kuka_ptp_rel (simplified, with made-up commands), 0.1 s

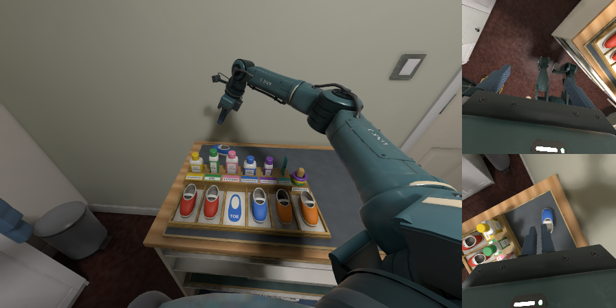R joints 99 34 -87 52 -80 76 -29, 671 -256 201, 34 27 -90, 72 -69 6, 10. L joints 119 61 -88 123 117 -105 66, 329 237 252, 0 0 -100, 0 -100 0, 110. Torso joints 327. Base. Camera 108 -37 461, 73 -35 -58, -43 -90 0

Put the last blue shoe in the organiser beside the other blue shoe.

R: PTP_REL {A1 -2.12, A2 0.12, A3 0.11, A4 -0.48, A5 -0.04, A6 -2.36, A7 0.72}
R: GRIP(50.4)
